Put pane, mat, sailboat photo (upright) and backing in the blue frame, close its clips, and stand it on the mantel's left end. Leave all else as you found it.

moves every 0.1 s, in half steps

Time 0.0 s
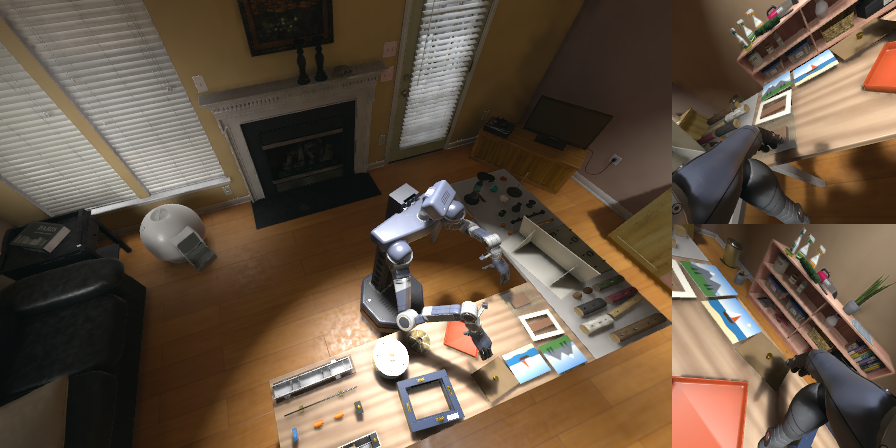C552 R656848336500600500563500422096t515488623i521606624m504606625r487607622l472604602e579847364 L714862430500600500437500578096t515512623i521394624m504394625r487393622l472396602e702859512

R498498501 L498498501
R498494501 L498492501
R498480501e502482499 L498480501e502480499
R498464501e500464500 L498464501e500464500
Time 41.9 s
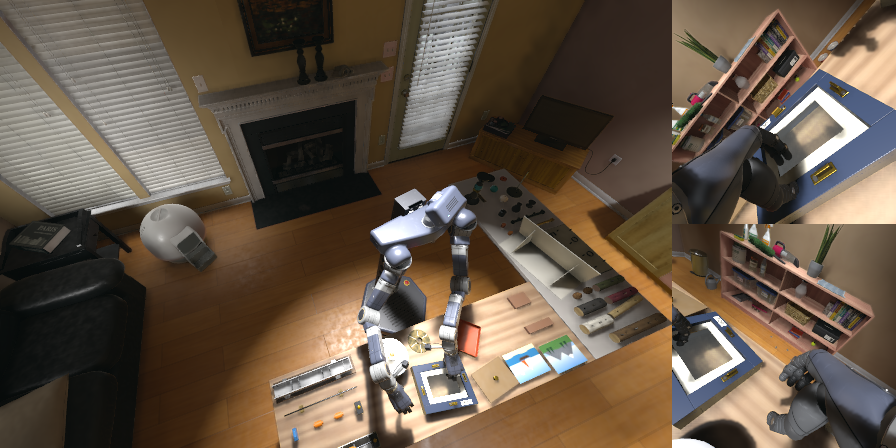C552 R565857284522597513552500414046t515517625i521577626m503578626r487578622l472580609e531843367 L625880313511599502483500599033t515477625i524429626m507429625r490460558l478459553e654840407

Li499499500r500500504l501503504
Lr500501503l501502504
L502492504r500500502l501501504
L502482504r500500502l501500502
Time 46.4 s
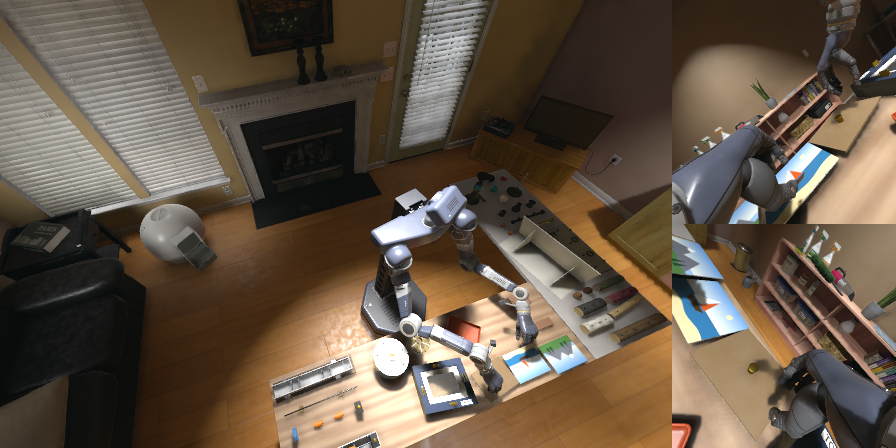C552 R671874303502600502571500430034t515522624i521571625m504571625r487572622l472574609e580840355 L724873345497586448505552586014t515473624i516433625m506456575r490460566l479461560e686864453

R592512518495494504500 L590514529485508500500
R573510515496494502500 L571512525487506501500
R549506511 L548508518492504501500
R522502505497500499500 L522502510496502500500
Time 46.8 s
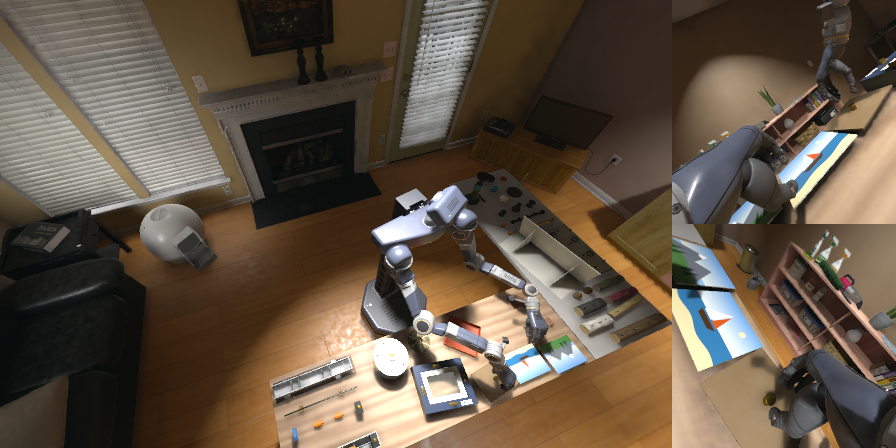C552 R685877306500600501573500432034t515522624i521571625m504571625r487572622l472574609e594833357 L739875349494581442507559581014t515473624i516433625m506456575r490460566l479461560e692860453

R503498503
R496498502
hold
hold
hold
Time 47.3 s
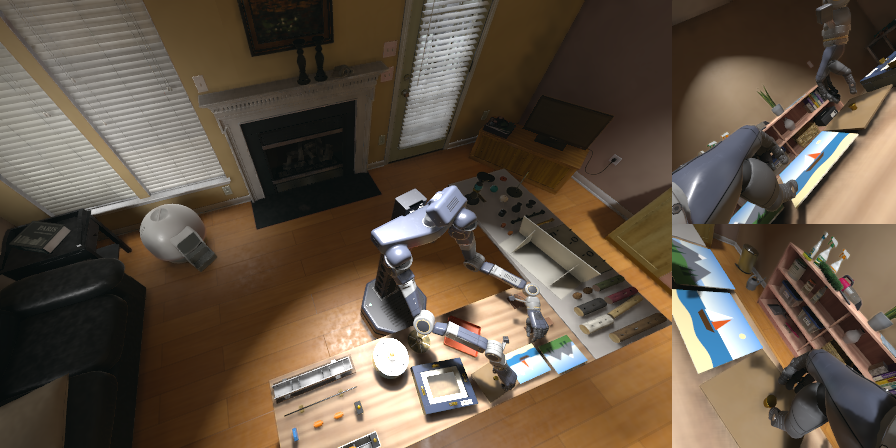C552 R686877306500600500573500432034t515522624i521571625m504571625r487572622l472574609e595833357 L739875349494581441508559580014t515473624i516433625m506456575r490460566l479461560e692860452

L498498501
hold
R496498500
hold
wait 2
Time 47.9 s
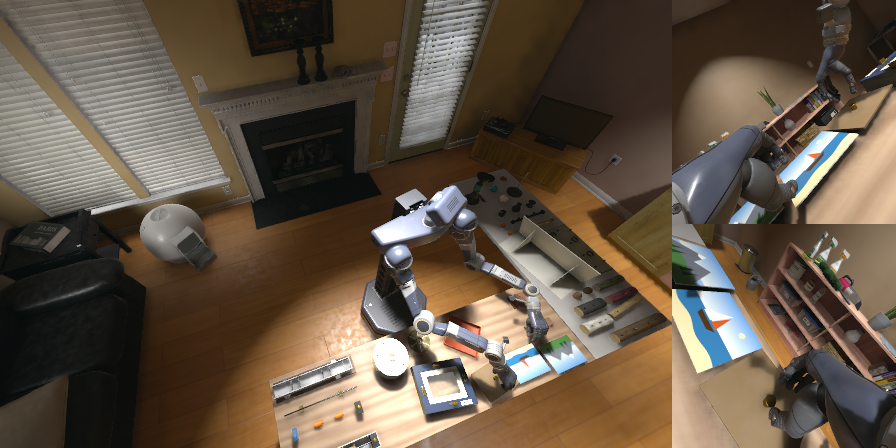C552 R685877306500600500573500432034t515522624i521571625m504571625r487572622l472574609e595833357 L739875349494581441508559580014t515473624i516433625m506456575r490460566l479461560e692860452

R496506502 L497510499496500500500
R496514500 L497526499492500501500
R494520501501498502500 L496546495486500502500
R496522502e500496500 L495556494481500502500
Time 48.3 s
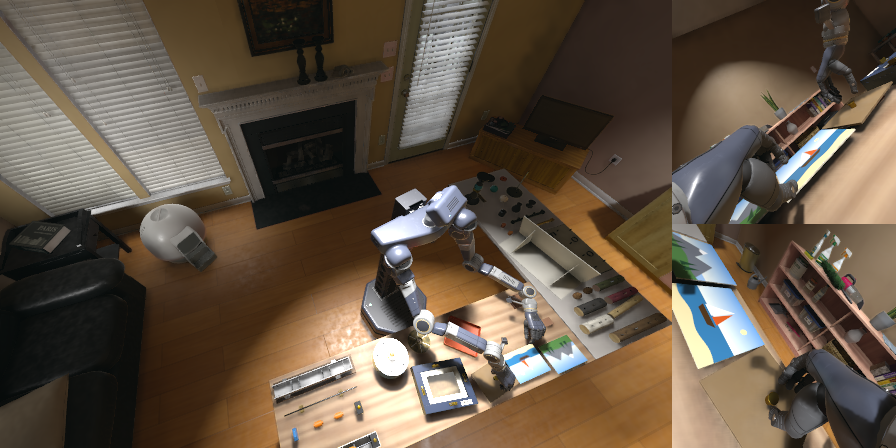C552 R685880306499600500574501432034t515522624i521571625m504571625r487572622l472574609e595834357 L738882348493576435507565575014t515473624i516433625m506456575r490460566l479461560e690861452

R496524502 L495556489481498502500
R496524500 L495546485485498500500
R496522502 L494526476491500500500
R498514501 L495506469
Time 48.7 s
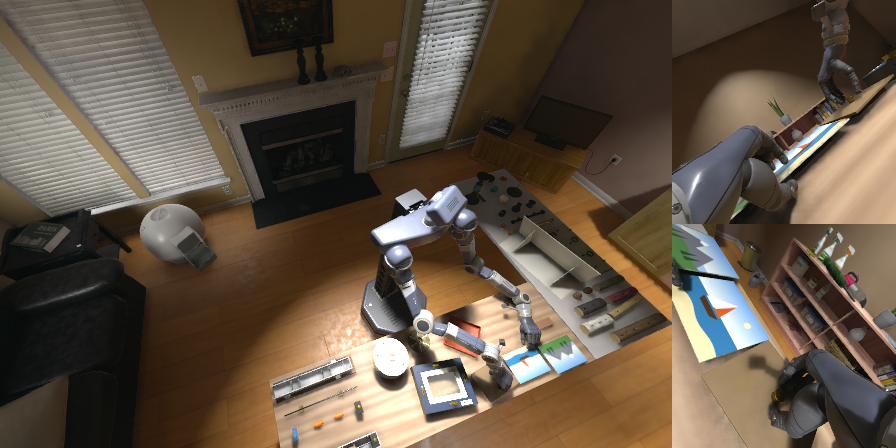C552 R685886305499600500574501432034t515522624i521571625m504571625r487572622l472574609e595835358 L738891343493569428506572569013t515473624i516433625m506456575r490460566l479461560e689860448

R498508501 L497498473
R498506501 L496498482
L496498491t499502500
hold
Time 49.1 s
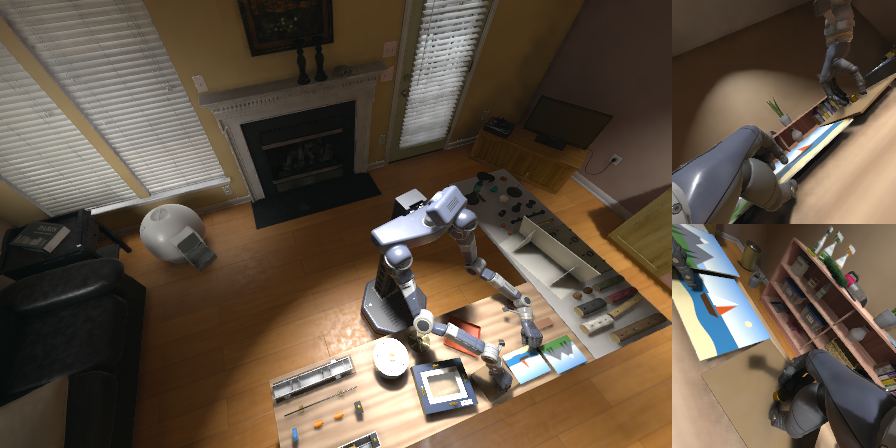C552 R685887305499600500574501432034t515522624i521571625m504571625r487572622l472574609e595835358 L737891339493569428506572569013t515473624i516433625m506456575r490460566l479461560e691858444

R497498503 Lt499502501
hold
hold
hold
Rt500505500i500496500m500496500r500494500l501495500 Lt500495500i500503500
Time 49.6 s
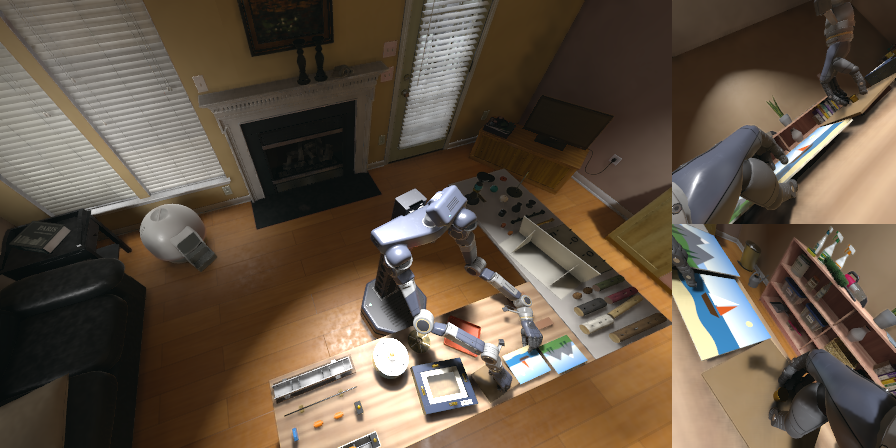C552 R685887305499600500574501432034t515522624i521571625m504571625r487572622l472574609e595835358 L737890339493569428506572569013t515473625i516433625m506456575r490460566l479461560e691858444

hold
Rt500505500i500496500m500495500r500494500l500495500 Lt500494500i499503501
Rt500504500i500496500m500495500r500494500l500495500 Lt500495500i500503501
Rt500504500i500496500m500495500r500494500l500495500 Lt500495500i500505500
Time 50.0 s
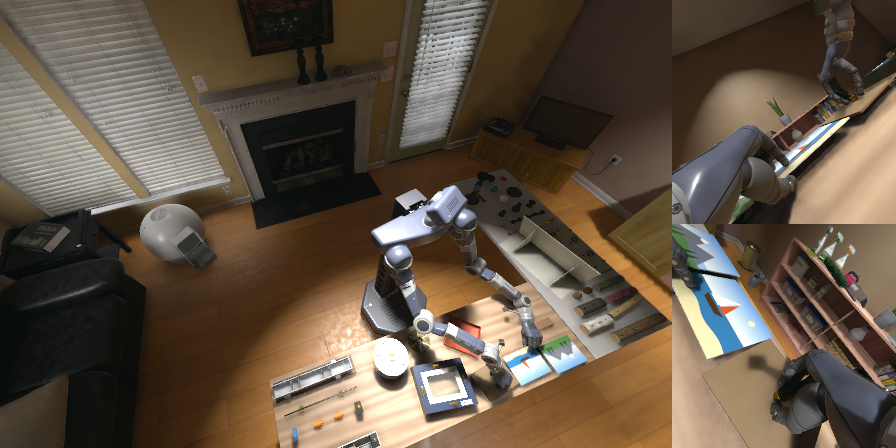C552 R685887305499600500574501432021t515529624i521565625m504564625r487563622l472566609e595835358 L737891339493569428506572569004t515466625i515437626m506457574r490460566l479461560e691858444

Rt500504500i500496500m500495500r500494500l500495500 Lt500495500i501507500
Rt500504500i500496500m500495500r500494500l500495500 Lt500495500i501507500
Rt500504500i500496500m500495500r500494500l500495500 Lt500497499i500504499
Rt499499500i500496500m500499500r500494499l500495500 Lt501493497i501507497m500500498r500500498l500500498
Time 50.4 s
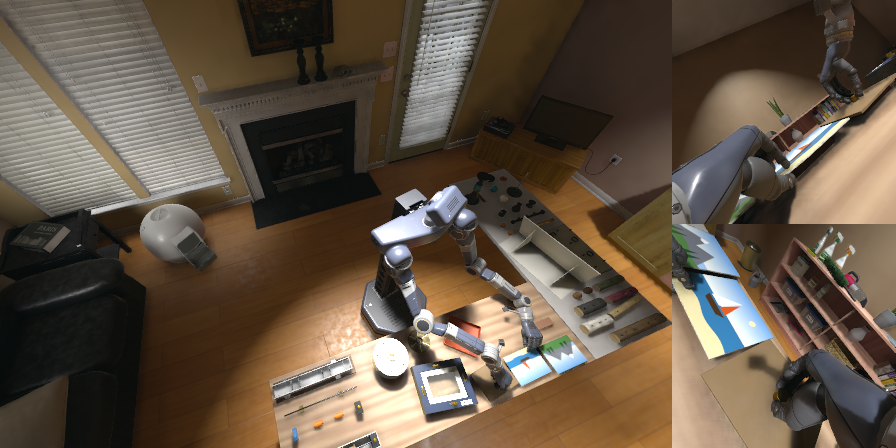C552 R685887305499600500574501432014t516531625i521561625m504559626r487555622l472560609e595835358 L737891339493569428506572569000t515464625i516441626m506457574r490460566l479461560e691858444

Rt500502499i500499499r500499499 Lt501488495i502511495m500500497r500500497
Rt500507498i500498499m500499499 Li502511496m500500497r500500497l501500497
Rt501512497i500497499m500497499 Li502512496m500500497r500500497
R498494501t500508498i500497499 L498496501m500500497r500500497l501499497
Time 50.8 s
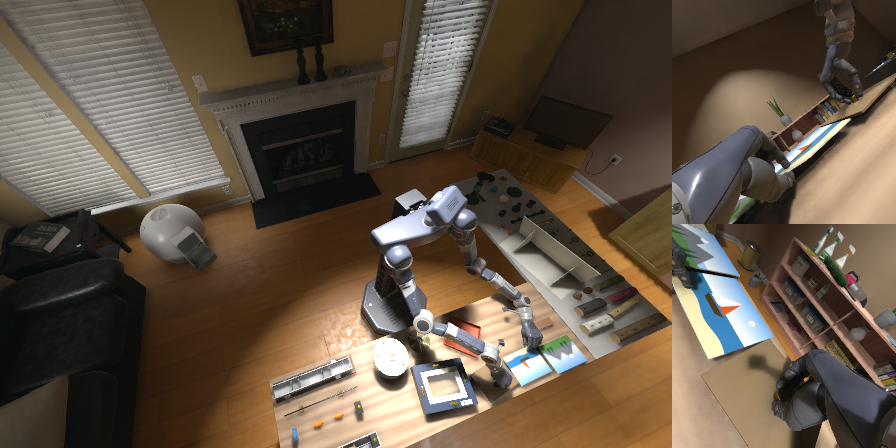C552 R685887305499600500574501432012t516534624i521561625m504560626r487555621l472557609e595835358 L737890339493569428506572569000t516461623i516441625m506456570r490460562l479461557e691858444

R498490501i500496499 L498490501497500499500m500500497r500500497
R498478501 L498482501496500500500m500500497r500500497l500500498
R498466501m500496499 L496474502492500501500t500492498m500500497r500500497l500500498
R498450501i499495499 L496464500489500500500
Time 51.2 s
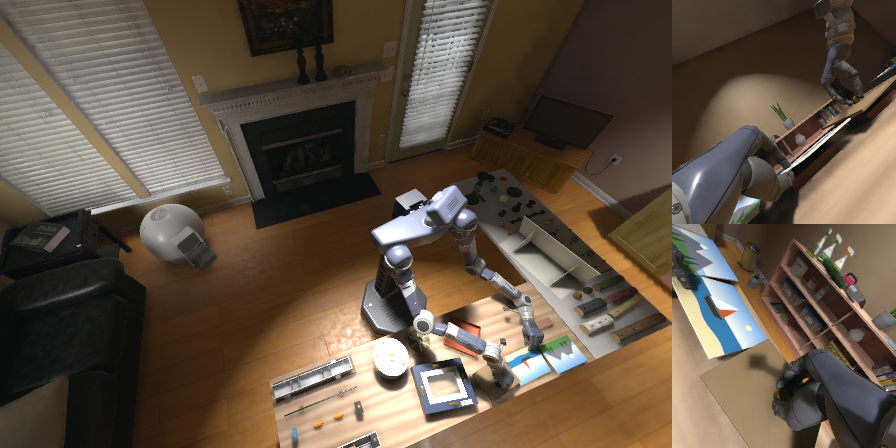C552 R685882305499600500574501432012t515534624i521561625m504559626r487555621l472557609e595834358 L737886339493566425506575565000t516459623i516443625m507456567r490460559l479460553e690859445

R496434502 L497456497487500499500m500500497r500499498l500499498
R496424502t501508498m500496498 L498444495489500500500
R496422502t501510497i500494498 L498430495e508498507
R497420503 L496418495504500500500i502511496m500499498r499499499l500499499
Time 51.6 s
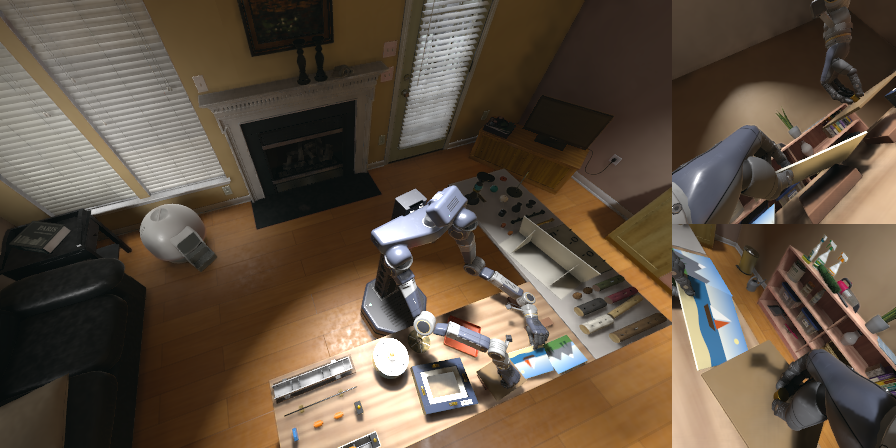C552 R685866305499600500574500432011t515534624i521560625m503558625r487555621l472557609e594830355 L737873338493562422506579561000t515458623i516444625m507456564r491459557l479459552e690859445

R494420507t501511497r500499500l500499500 L497408497511500500500
R489426514 L495406502511500500500
R481436522m501496498e490482487 L490410507510500498500t501494498r500499499
R474442529e481490487 L480420518508500499500
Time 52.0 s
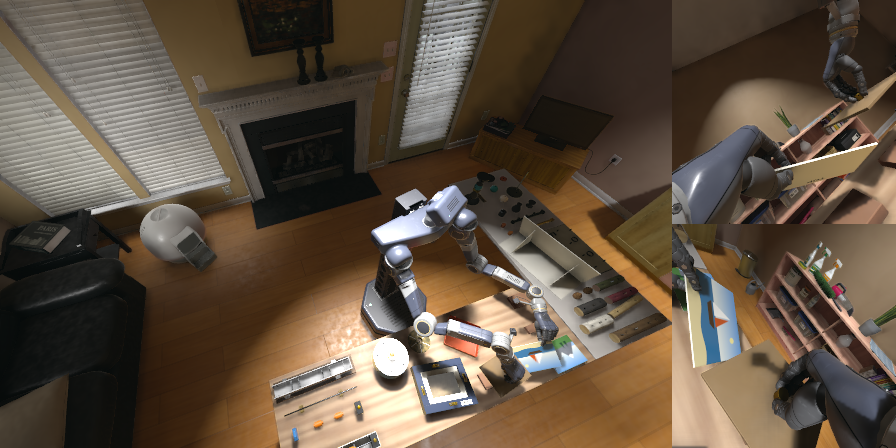C552 R682851309500600500574500432010t516534624i521561625m504559625r487554621l472556609e593825352 L736854338494568427507573568000t515458623i517444625m507455563r490458556l478459551e693858448

R464448541e475500489 L469428534506500499500
R460456547 L459440549
R459462549 L451446557
R464468543 L452458555
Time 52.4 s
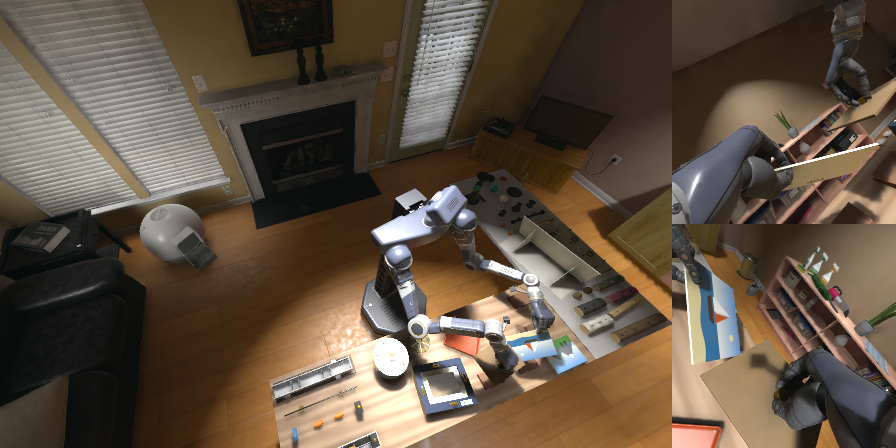C552 R674842318500600500574500432010t516534624i521561625m504559625r487554621l472556609e587827350 L727841349494569428506572569000t515458623i517444625m507455563r490458556l478459551e691861453

R473476532 L464468541
R482486519 L478482523t502494498i501510496r500499500
R492494510 L489492509
hold
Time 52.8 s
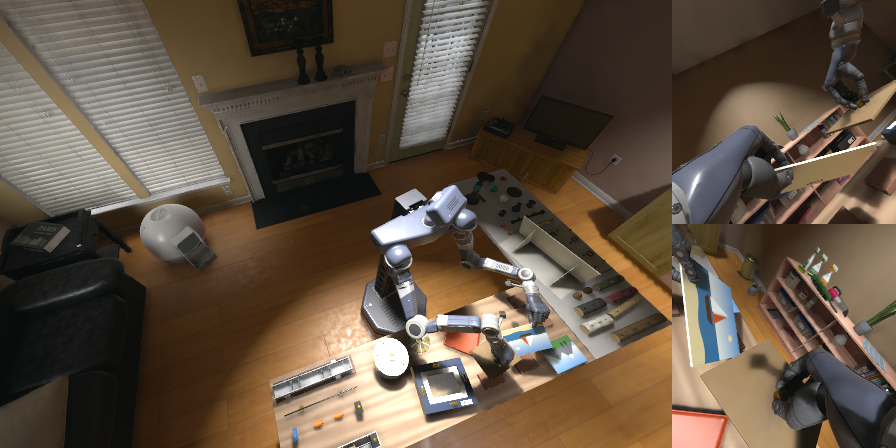C552 R671839322500600500574500432010t516534624i521561625m504559625r487554621l472556609e585828350 L723838353494569428506572569000t515458623i516444625m507455563r490457556l478459551e688863456

R498498501 L499498503500502500500
L499498503
hold
Re491486491
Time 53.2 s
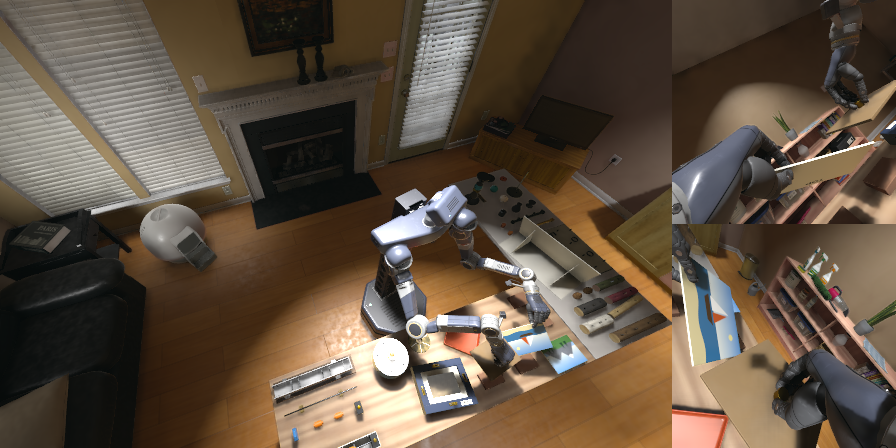C552 R671839322499600500574501432010t516534624i521561625m504559625r487554621l472556609e585828350 L723838354493569428507572569000t515458623i516444625m507455563r490457556l478459551e689863456

Re479466479
R498496501e471454474
Re471446474
Re474442477
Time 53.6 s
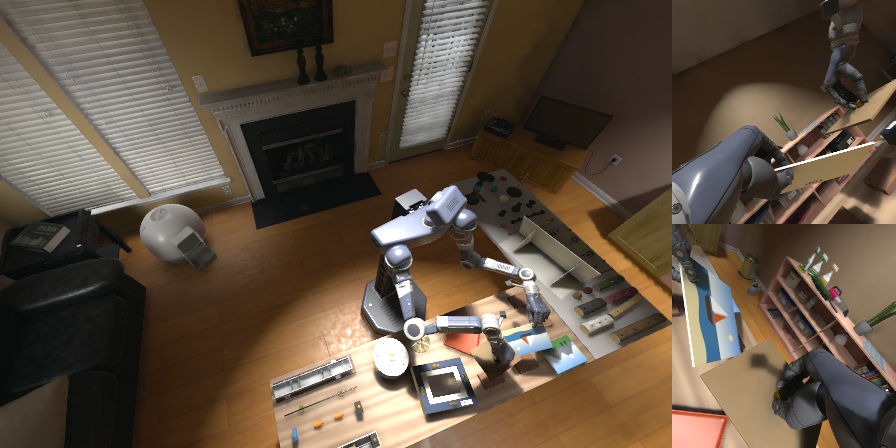C552 R671839322499600500574501432010t516534624i521561625m504559625r487554621l472556609e580819345 L723838353493569428507572569000t515458623i516444625m507455563r490457556l478459551e689863456

Re476440480
R498498501e477438484
Re481434487
Re485442491 Lt503495498
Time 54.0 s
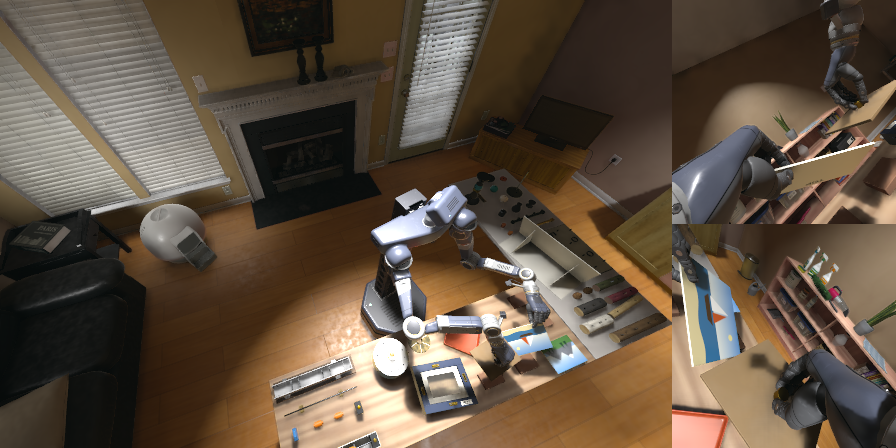C552 R671839322499600500574501432010t516534624i521561625m504559625r487554621l472556609e574805341 L723838353493569428507572569000t515458623i516444625m507455563r490457556l478459551e689863456

hold
hold
hold
hold
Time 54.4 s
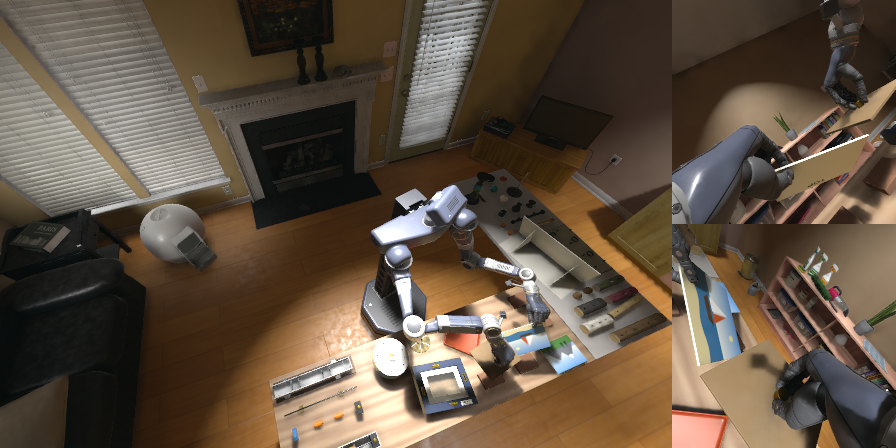C552 R671839322500600500574501432010t516535624i521561625m504559625r487554621l472556609e574801341 L723838353493569428507572569000t516458623i516444625m507455563r490457556l478459551e689863456

B502498498
B510492493
B521483484
B532474476
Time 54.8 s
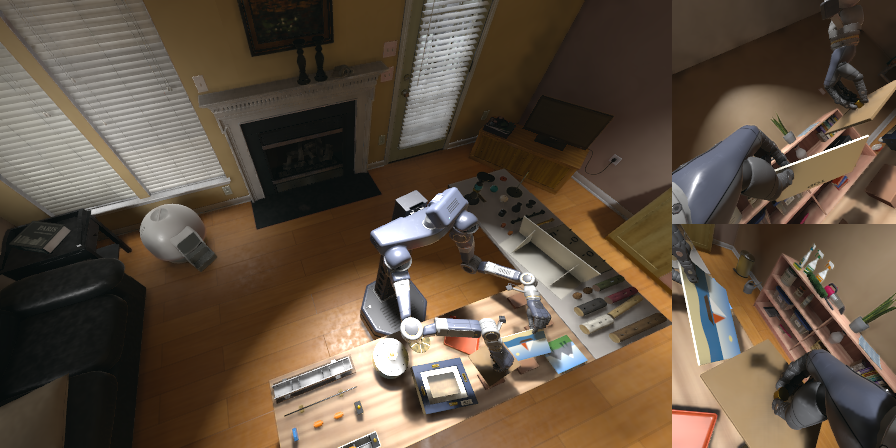C552 R666839313499600499571500430010t516535624i521561625m504559625r487554621l472556609e570801336 L719838343491569428509573568000t516458623i516445625m507455563r490457556l478459551e688863449

Rt501509498i499493498 B539467469
B543464467
B542465468
B536469472
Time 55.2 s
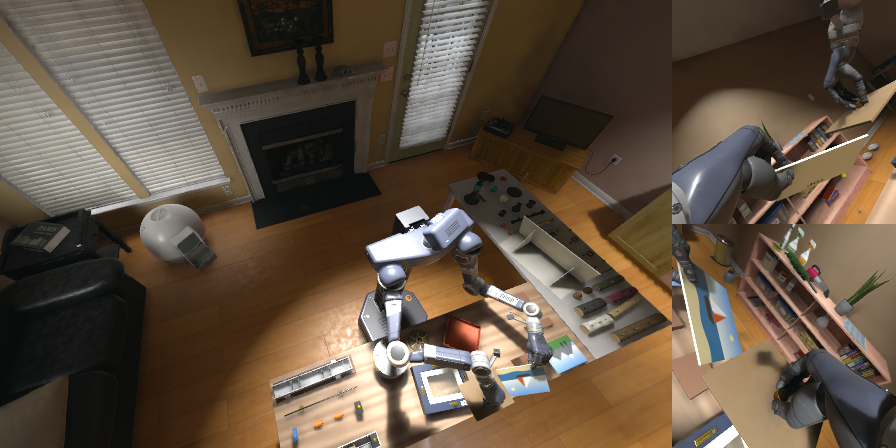C552 R646840282500600501564501423010t516534624i521560625m504559625r487554621l472556609e554802316 L702838306484570430516572568000t516458623i516445625m507455563r490457556l478459551e682863417

B527477478
B516487487
R502494510
hold
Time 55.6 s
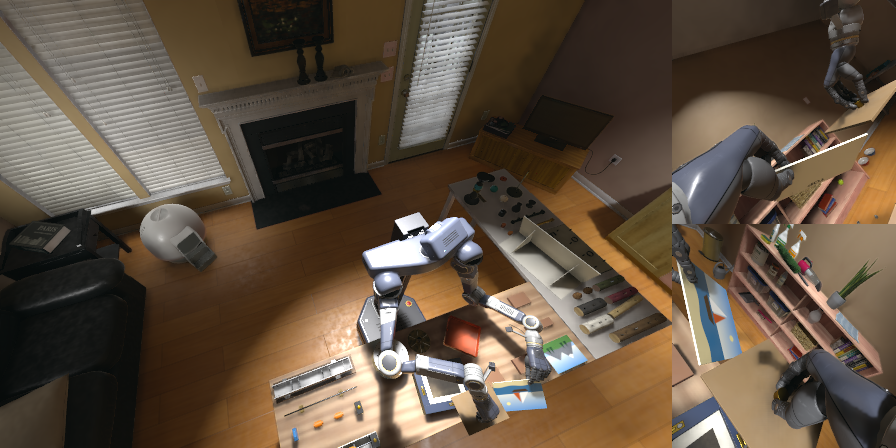C552 R638839273500600501562501421010t516534624i521560625m504559625r487554621l472556609e545801308 L695838296482570430518572567000t516458623i516445625m507455563r490457556l478459551e678863403

hold
hold
hold
hold
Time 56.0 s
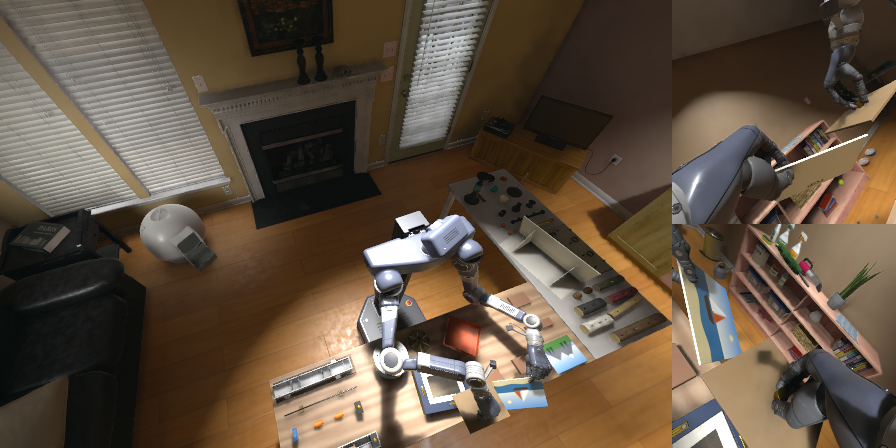C552 R639839274499600500562501421010t516534624i521560625m504559625r487554621l472556609e546801309 L696838297482569430518572567000t516458623i516445625m507455563r490457556l478459551e678863404

hold
hold
hold
Lt501495499i502511496
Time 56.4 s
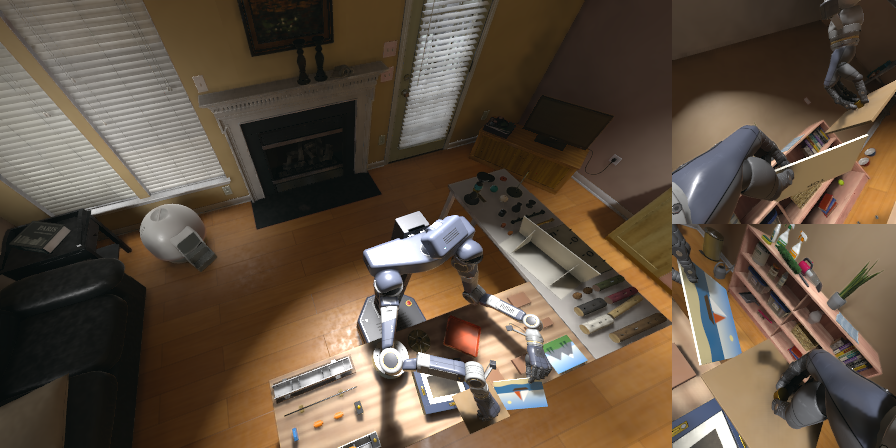C552 R639839274499600500562501421010t516534624i521560625m504559625r487554621l472556609e546801308 L696838297482569430518572567000t516458623i516445625m507455563r490457556l478459551e678863404

L496498502499502498500
R494500501502500499500 L490496502499506494500
R487500501501500497500 L480494505499512487500
R482500499501500497500 L469492505500518480500
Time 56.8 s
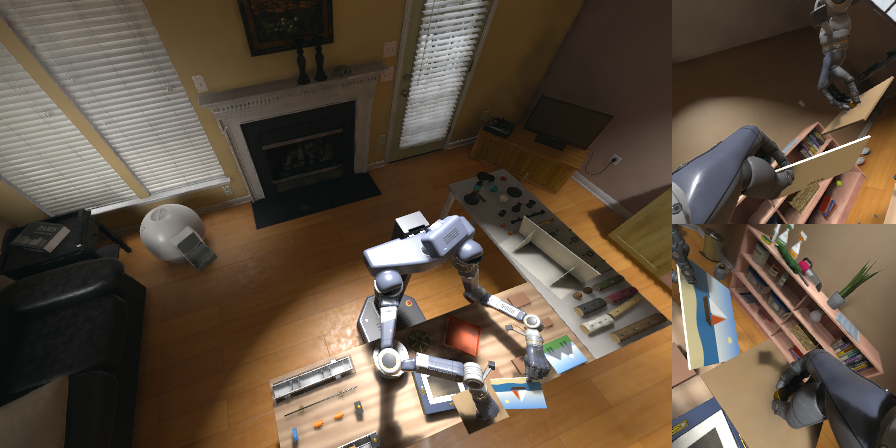C552 R638840274500600501562500421010t516534624i521560625m504559625r487554621l472556609e545802308 L693837297482570431527571565000t516459623i517445625m507455563r490457556l478459551e679862403

R479500498501498497500 L464490508499522474500
R478500499503498497500 L461490507498524472500
R475500498503500497500 L461490507498526472500
R469502494503500497500 L461490507498526472500
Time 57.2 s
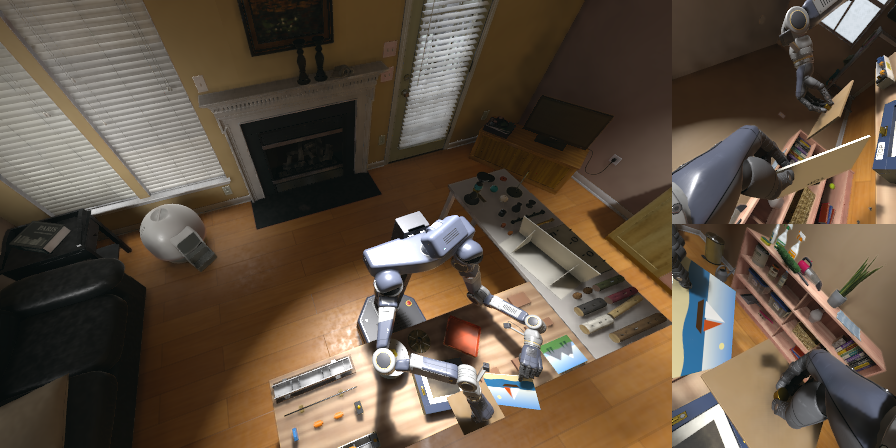C552 R633840273503600503562501422010t516534624i521560625m504559625r487554621l472556609e540804309 L685836298484573434553563557000t516459623i517445625m507455563r490457556l478459551e682860401

R463504495505498496500 L462490508498526472500
R458504495504498494500 L461490507498526472500
R456504496504500494500e458510510 L461490507498526472500
R458504495505500496500 L459490507498526472500
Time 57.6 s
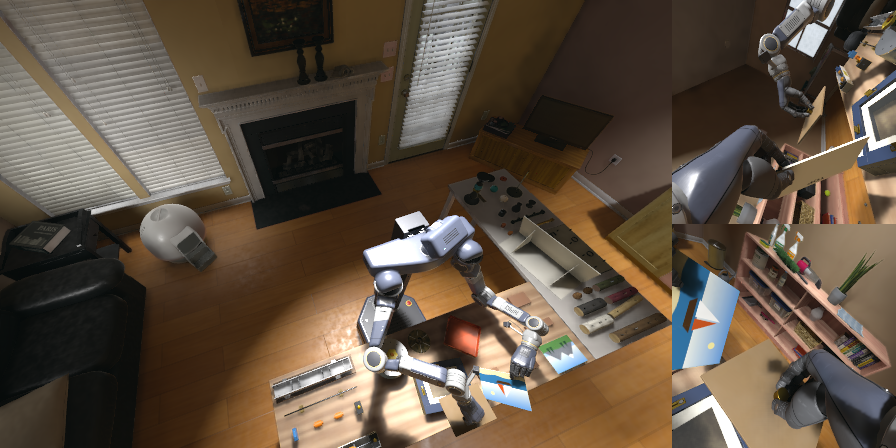C552 R624842271507600506563501422010t516534624i521560625m504559625r487554621l472556609e531807311 L677834299488576436575550544000t516459623i517445625m507455563r490457556l478459551e687856398

R460504494505498496500 L462488508499524474500
R461504496504498494500t500510497m500496499 L462490508499524474500
R460502494504500494500 L462490508498526472500
R460504494506500495500 L462490508498526472500
